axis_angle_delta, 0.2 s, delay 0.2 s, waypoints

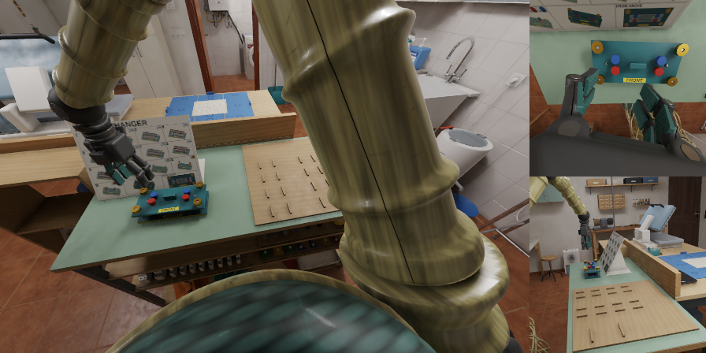R 621 230 199, -1 0 -100, -43 -90 1, 70. Base. Head -19 46. Camera 126 -27 596, 66 -23 -71, -33 -94 0

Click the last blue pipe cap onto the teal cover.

done
